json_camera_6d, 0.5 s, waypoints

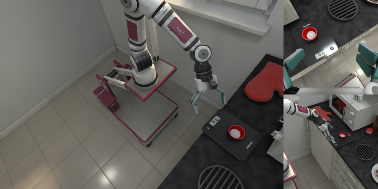R 305 60 723, 28 92 28, -96 28 2, 120. Camera 834, -18 -54 -82
{"arm": {"position": [0.305, 0.060, 0.723], "rotation": [0.058, 0.271, -0.961, -0.959, 0.283, 0.022], "gripper": 0.120}}

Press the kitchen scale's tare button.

{"done": true}
